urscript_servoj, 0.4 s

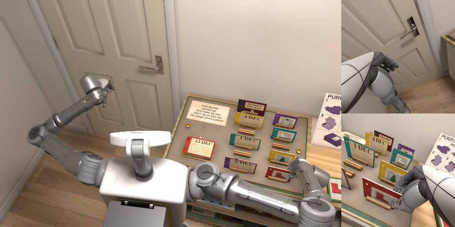R joints 89 132 -126 119 116 -20 -8, 331 -621 120, 4 27 -96, 99 -15 0, 15, tips 16 34 134, 25 66 135, 7 66 136, -11 66 131. L joints 40 68 -19 130 60 -94 55, 585 335 291, 0 0 -100, -100 0 0, 104, tips 9 10 133, 25 -112 135, 7 -113 135, -11 -113 131. Torso joints 716. Base. Camera -467 -243 1523, 61 14 -78, 15 -99 -6
servoj([1.5521, 2.3125, -2.1946, 2.0840, 2.0181, -0.3429, -0.1450]) # right
rq_move(217) # right
set_thumb([0.016, 0.034, 0.134]) # right
set_index([0.025, 0.066, 0.135]) # right
set_middle([0.007, 0.066, 0.136]) # right
set_ring([-0.011, 0.066, 0.131]) # right
servoj([0.6912, 1.1940, -0.3308, 2.2727, 1.0462, -1.6369, 0.9544]) # left
rq_move(0) # left
set_thumb([0.009, 0.010, 0.133]) # left
set_index([0.025, -0.112, 0.135]) # left
set_middle([0.007, -0.113, 0.135]) # left
set_ring([-0.011, -0.113, 0.131]) # left
set_torso([0.716])
set_base([0.000, 0.000, 0.0000])

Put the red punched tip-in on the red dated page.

rq_move(255) # right
set_thumb([0.017, 0.041, 0.135]) # right
set_index([0.025, 0.057, 0.136]) # right
set_middle([0.007, 0.056, 0.136]) # right
set_ring([-0.011, 0.059, 0.131]) # right
